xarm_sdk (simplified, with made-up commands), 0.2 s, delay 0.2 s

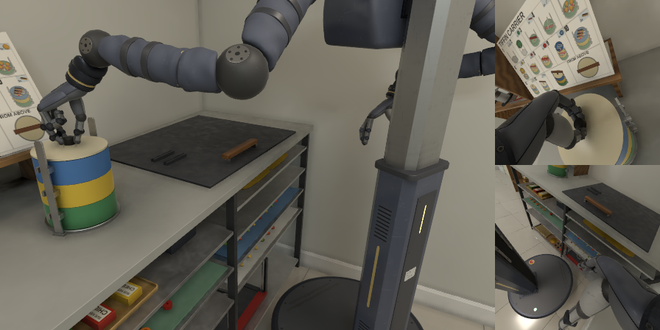R 118 -201 879, -38 7 -92, 63 74 -21, 96, tips 15 -12 123, 21 106 124, 4 106 125, -13 107 122, -28 104 102. L 283 722 999, 1 0 -100, -55 -83 -1, 15, tips 15 -30 124, 24 -59 125, 7 -61 125, -11 -43 56, -22 -42 51. Base. Camera -576 800 1253, 77 -51 -39, -55 -84 0
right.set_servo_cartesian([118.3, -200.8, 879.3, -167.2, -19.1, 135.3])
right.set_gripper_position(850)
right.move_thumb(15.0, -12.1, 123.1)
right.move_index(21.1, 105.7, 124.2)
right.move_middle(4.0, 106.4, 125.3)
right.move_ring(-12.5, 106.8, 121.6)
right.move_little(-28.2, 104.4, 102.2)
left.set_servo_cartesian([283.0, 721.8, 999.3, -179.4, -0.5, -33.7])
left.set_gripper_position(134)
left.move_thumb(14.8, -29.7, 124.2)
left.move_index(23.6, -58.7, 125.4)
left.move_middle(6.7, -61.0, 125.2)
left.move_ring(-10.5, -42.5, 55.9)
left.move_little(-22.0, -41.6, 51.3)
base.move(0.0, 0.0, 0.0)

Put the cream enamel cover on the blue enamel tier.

right.set_servo_cartesian([118.4, -200.7, 879.3, -167.2, -19.1, 135.2])
right.move_thumb(14.9, -12.0, 123.1)
right.move_index(21.1, 105.6, 124.3)
right.move_middle(3.9, 106.3, 125.3)
right.move_ring(-12.6, 106.7, 121.6)
right.move_little(-28.2, 104.3, 102.2)
left.set_servo_cartesian([282.0, 720.9, 997.7, -179.4, -0.5, -33.7])
left.set_gripper_position(2)
left.move_thumb(17.2, -51.6, 117.2)
left.move_index(21.8, -49.5, 122.0)
left.move_middle(6.0, -50.2, 120.3)
left.move_ring(-10.8, -42.8, 55.6)
left.move_little(-21.4, -41.1, 51.6)
base.move(0.0, 0.2, 0.0)
